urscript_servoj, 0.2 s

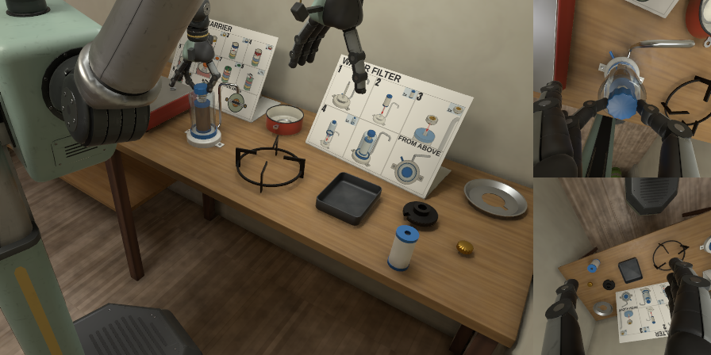R joints -12 146 29 101 -81 54 38, 457 -340 1231, 0 0 -100, 0 100 0, 126, tips 0 -75 145, 23 74 147, 0 74 147, -23 74 147. L joints 118 38 -120 108 -72 17 -83, 517 213 969, 1 0 -100, 50 -86 1, 35, tips 0 27 145, 23 -88 141, 0 -25 146, -23 -88 141. Torso joints 711. Base. Camera -125 -845 1550, 53 60 -60, 77 -64 4
servoj([-0.2158, 2.5556, 0.4974, 1.7692, -1.4092, 0.9470, 0.6559]) # right
rq_move(0) # right
set_thumb([0.000, -0.075, 0.145]) # right
set_index([0.023, 0.074, 0.147]) # right
set_middle([0.000, 0.074, 0.147]) # right
set_ring([-0.023, 0.074, 0.147]) # right
servoj([2.0668, 0.6639, -2.0940, 1.8818, -1.2537, 0.2975, -1.4495]) # left
rq_move(184) # left
set_thumb([0.000, 0.027, 0.145]) # left
set_index([0.023, -0.088, 0.141]) # left
set_middle([0.000, -0.025, 0.146]) # left
set_ring([-0.023, -0.088, 0.141]) # left
set_torso([0.711])
set_base([0.000, 0.000, 0.0000])

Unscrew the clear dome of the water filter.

servoj([-0.2161, 2.5535, 0.4984, 1.7724, -1.4078, 0.9445, 0.6594]) # right
servoj([2.0426, 0.6719, -2.0586, 1.8757, -1.2851, 0.2849, -0.9352]) # left
rq_move(214) # left
set_thumb([0.000, -0.008, 0.127]) # left
set_index([0.023, -0.084, 0.143]) # left
set_middle([0.000, 0.023, 0.116]) # left
set_ring([-0.023, -0.085, 0.142]) # left
set_torso([0.712])
set_base([0.000, 0.000, -0.0001])
